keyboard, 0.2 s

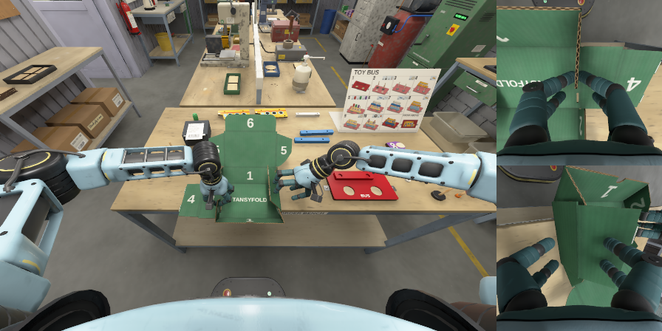R 123 500 285, -55 83 0, -83 -55 1, 64, tips 19 -40 124, 19 40 123, -19 39 124, -19 -40 124. L -107 540 273, 0 100 0, -100 0 1, 0, tips 18 4 130, 19 -10 127, -19 -29 131, -19 29 131. Base. Head 0 52. Camera 1446, 0 79 62, 100 0 0

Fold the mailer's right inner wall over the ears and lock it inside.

R> d18 r10 x1 L> f6 w6
